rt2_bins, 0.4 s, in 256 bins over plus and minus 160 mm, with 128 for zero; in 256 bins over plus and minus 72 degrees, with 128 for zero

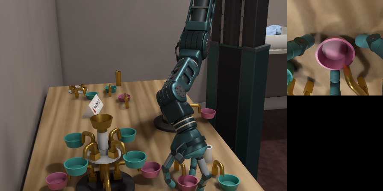R 508 278 18, 0 0 -100, -8 -100 0, 71, tips 0 -44 152, 38 22 152, -38 22 153. Base. Camera 1201 861 598, -63 -69 -34, -73 68 -2

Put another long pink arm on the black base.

0 128 128 128 128 128 128 174 128 138 128 120 123 128 138 123 128 128 128 128
